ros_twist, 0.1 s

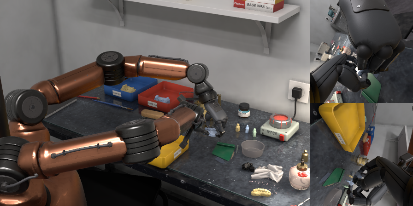R 601 152 121, 67 24 -70, -33 94 1, 8, tips 13 24 104, 13 52 106, 6 38 53, -8 36 48. L 640 161 100, -1 9 -100, -52 85 9, 10, tips 15 -23 90, 16 -54 92, 6 -38 52, -9 -36 47. Camera 254 -1210 881, 12 90 -42, 99 -14 -2

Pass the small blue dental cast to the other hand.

right_twist: {linear: {x: 0.000, y: 0.000, z: 0.000}, angular: {x: 0.00, y: 0.00, z: 0.00}}
right_gripper: {position: 0.000}
right_thumb: {thumb_x: 0.003, thumb_y: 0.031, thumb_z: -0.015}
right_index: {index_x: 0.005, index_y: -0.031, index_z: -0.020}
right_middle: {middle_x: 0.000, middle_y: 0.000, middle_z: 0.000}
right_ring: {ring_x: 0.000, ring_y: 0.000, ring_z: 0.000}
left_twist: {linear: {x: 0.000, y: 0.000, z: 0.000}, angular: {x: 0.00, y: 0.00, z: 0.00}}
left_gripper: {position: 0.000}
left_thumb: {thumb_x: 0.003, thumb_y: 0.054, thumb_z: 0.020}
left_index: {index_x: -0.007, index_y: -0.065, index_z: 0.037}
left_middle: {middle_x: 0.000, middle_y: 0.000, middle_z: 0.000}
left_ring: {ring_x: 0.000, ring_y: 0.000, ring_z: 0.000}
